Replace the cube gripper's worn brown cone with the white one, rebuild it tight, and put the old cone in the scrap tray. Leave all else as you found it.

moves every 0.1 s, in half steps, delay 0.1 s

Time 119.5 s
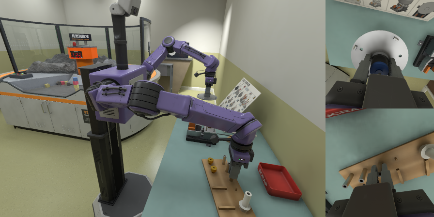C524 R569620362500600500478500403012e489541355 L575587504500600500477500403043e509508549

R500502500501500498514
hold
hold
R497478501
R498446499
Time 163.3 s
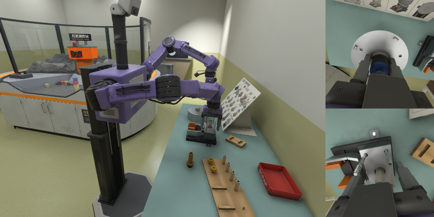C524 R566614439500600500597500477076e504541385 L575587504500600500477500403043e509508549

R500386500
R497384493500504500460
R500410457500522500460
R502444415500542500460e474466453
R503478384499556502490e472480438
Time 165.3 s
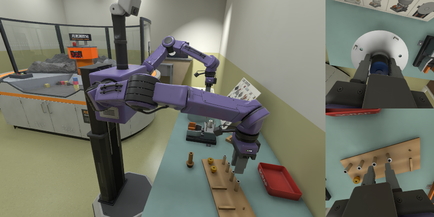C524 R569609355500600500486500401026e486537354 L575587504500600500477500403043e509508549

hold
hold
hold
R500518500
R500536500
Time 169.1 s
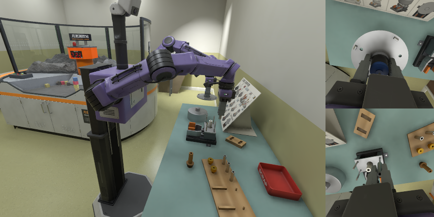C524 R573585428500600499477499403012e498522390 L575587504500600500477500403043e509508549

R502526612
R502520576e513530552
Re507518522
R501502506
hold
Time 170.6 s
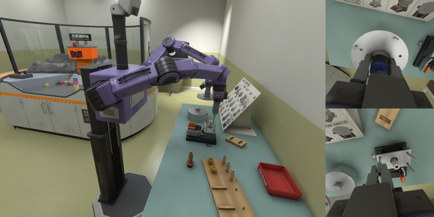C524 R574594449500600500477500403012e502530405 L575587504500600500477500403043e509508549

R498526499
R498550499
R500562500
R500552500
R500532500
hold
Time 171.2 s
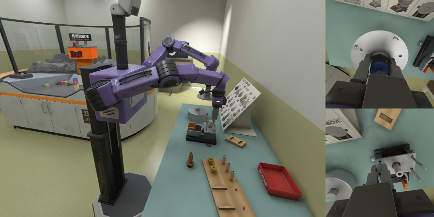C524 R574603449500600500477500403012e504533405 L575587504500600500477500403043e509508549

hold
hold
hold
R498500499500500500515
R498500499500500500514
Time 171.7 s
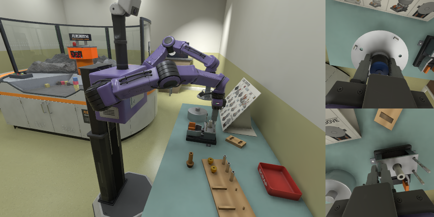C524 R574605449500600500477500403026e504533405 L575587504500600500477500403043e509508549

hold
hold
R500496500
R500474500
R500450500
R498432499e492478497
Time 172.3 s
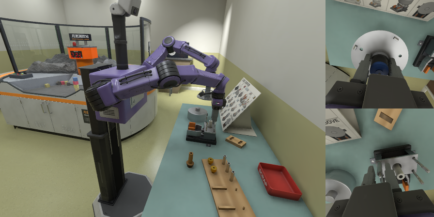C524 R574604449500600500478500403026e504533405 L575587504500600500477500403043e509508549

R497430493
R496444456
R496460416
R495482386
R494496376e480480407
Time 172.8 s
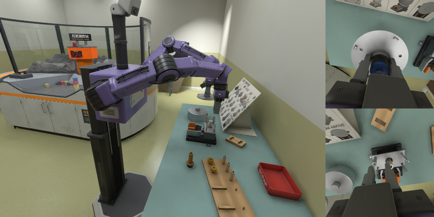C524 R573591442500600500477500403026e501526400 L575587504500600500477500403043e509508549

R493506375e478490408
R492512376e477498412
R492522379
R494532380
R493538382
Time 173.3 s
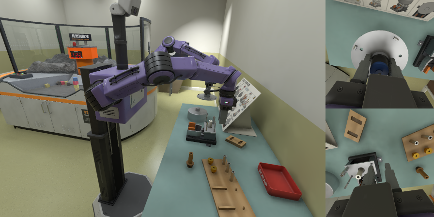C524 R572592414500600500478500403026e496524380 L575587504500600500477500403043e509508549

R493542382500500500500e480520433
R492542383e479524435
R494542383e480530441
R494542383e481528449
R494542383e482532452
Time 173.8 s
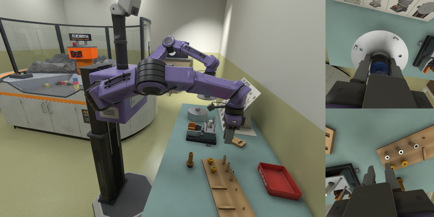C524 R570601388500600500478500403026e491528365 L575587504500600500477500403043e509508549

R494542383
R493540389
R494526423
R496512463
hold
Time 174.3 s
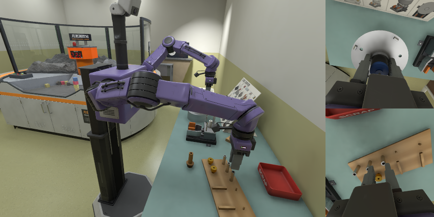C524 R569610363500600501478500403026e487535356 L575587504500600500477500403043e509508549

hold
hold
R500516500
R500534500
R500550500
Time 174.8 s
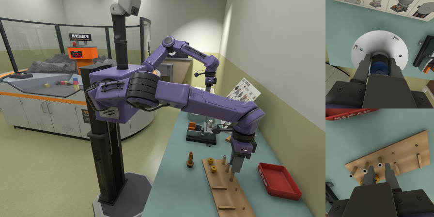C524 R569611362500600500478500403026e487535356 L575587504500600500477500403043e509508549

R500552500
R500536500
hold
hold
R497500501
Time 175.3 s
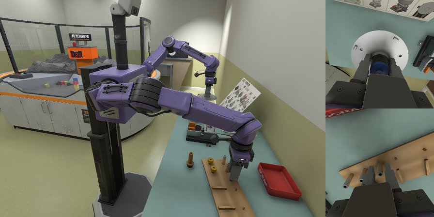C524 R569620362500600500478500403026e489539356 L575587504500600500477500403043e509508549

hold
R500500500500500500474
hold
hold
hold
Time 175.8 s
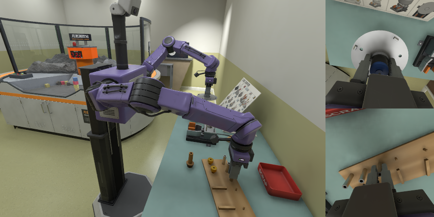C524 R569621362500600500478500403012e489539356 L575587504500600500477500403043e509508549

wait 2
R498466499e492490494
R498432499e487478494
R498406499
R497406508
R495422543
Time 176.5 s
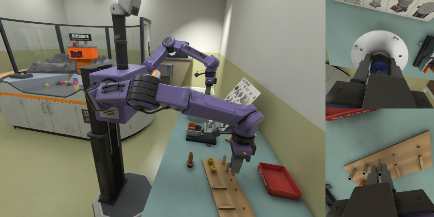C524 R569611362500600500478500403012e487535355 L575587504500600500477500403043e509508549

R495444583
R492458613e508464532
R492462620e512468537
R492462623e514470541
R491464621e515470546
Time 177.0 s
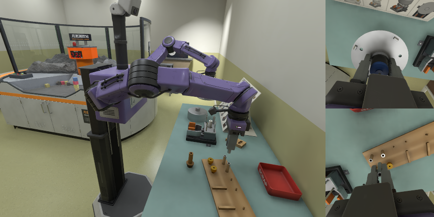C524 R568597382500600500478500403012e488525363 L575587504500600500477500403043e509508549

R491464621e516472552
R491464621e515474556
R491462621e516476562
R491462621e517478564
R491468621e516482569
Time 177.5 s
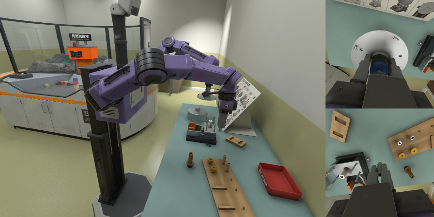C524 R566589407500600500478500403012e491520373 L575587504500600500477500403043e509508549

R491476621e519488573
R491486624e519496576
R491496624e520502578
R491506624e520510581
R491514617
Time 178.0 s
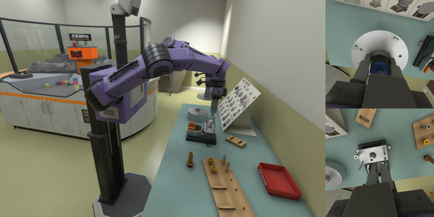C524 R565585435500600499478499403012e495518390 L575587504500600500477500403043e509508549

R494512580
hold
hold
hold
hold
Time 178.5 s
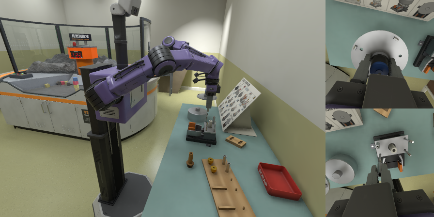C524 R564587451500600500478500403012e498520401 L575587504500600500477500403043e509508549

hold
R499508502
R497516501
R498524499
R498524499
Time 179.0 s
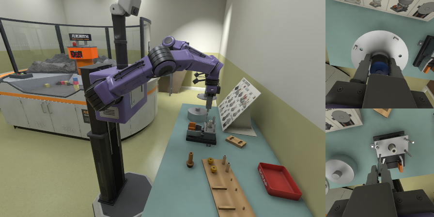C524 R564588451500600500478500403012e498520401 L575587504500600500477500403043e509508549

R498518499
hold
hold
hold
R500530500
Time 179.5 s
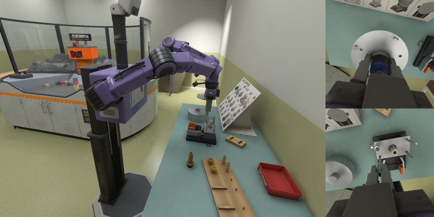C524 R564592451500600500478500403012e498521400 L575587504500600500477500403043e509508549

R500560500
R500576500e517532497
R500566500
R498540499
R498518499
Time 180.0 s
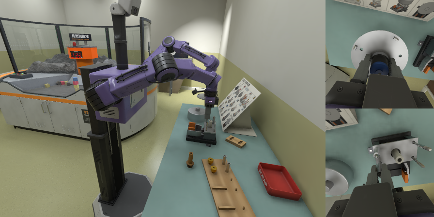C524 R564604451500600500478500403012e501526400 L575587504500600500477500403043e509508549

hold
hold
hold
R500500500500500500514
hold
hold
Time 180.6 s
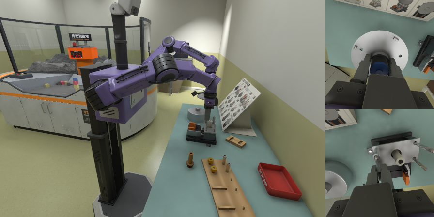C524 R564605451500600500478500403026e501526400 L575587504500600500477500403043e509508549

hold
R498494499
R498474499
R498448499
R500432500
R500428493
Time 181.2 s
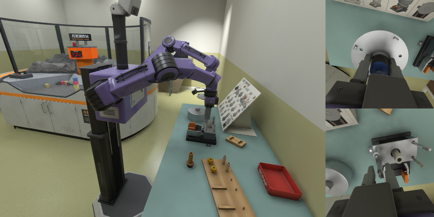C524 R564600451500600500478500403026e500523400 L575587504500600500477500403043e509508549

R500444457e486478467
R505460414e485482437
R507482382e483488418
R509496369e481494417
R507506367e481500420
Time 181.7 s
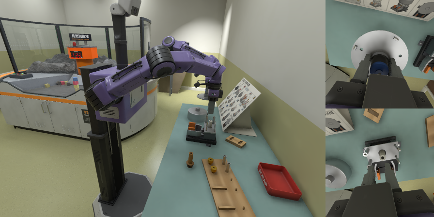C524 R565590439501600500478500403026e497519391 L575587504500600500477500403043e509508549

R507512372e481506424
R509524376e483514428
R507538379e487522433
R507548379e488528439
R507554382e487532443
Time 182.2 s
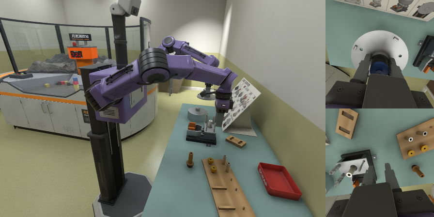C524 R567594410500600500478500403026e492521374 L575587504500600500477500403043e509508549

R507554382e490536447
R507554382
R507552382
R507550389
R505534424
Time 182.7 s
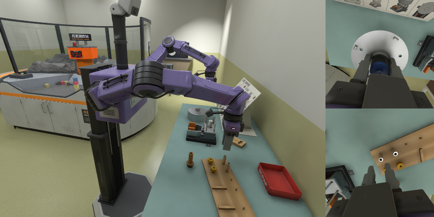C524 R568606383500600500478500403026e490529362 L575587504500600500477500403043e509508549

hold
R500502493
hold
hold
R500516500
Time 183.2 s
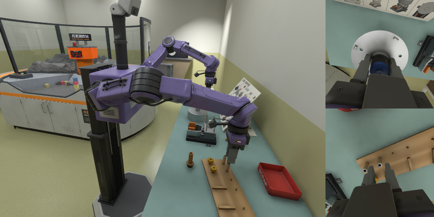C524 R569611373500600500478500403026e489532359 L575587504500600500477500403043e509508549

R500534500
R500550500e509528497
R499554502
R498538499
R498518499
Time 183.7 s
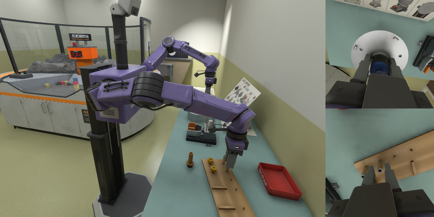C524 R569618373500600500478500403026e490536359 L575587504500600500477500403043e509508549

hold
hold
R499498502500500500474
hold
hold
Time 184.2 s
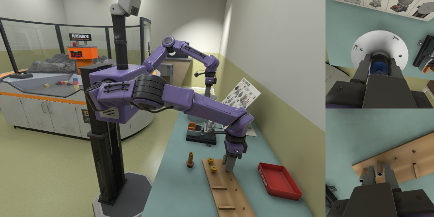C524 R569621373500600500478500403012e491537359 L575587504500600500477500403043e509508549

hold
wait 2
R498466499
R498434499
R498408499
R497408508
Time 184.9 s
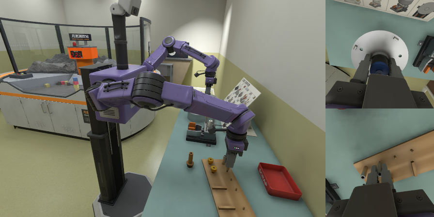C524 R569616373500600500478500403012e490534359 L576587504500600500477500403043e509508549

R498422542e497468515
R499440581e507470529
R498452610e513470542
R498454617e516468552
R497454619e516472554
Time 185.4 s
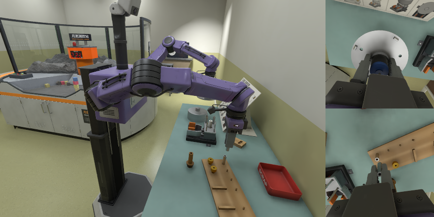C524 R569599385500600500478500403012e489526363 L575587503500600500477500403043e509508549

R496456618e517474557
R496456618e516476562
R497458616e517480567
R497468619e518486570
R499482613e519496568
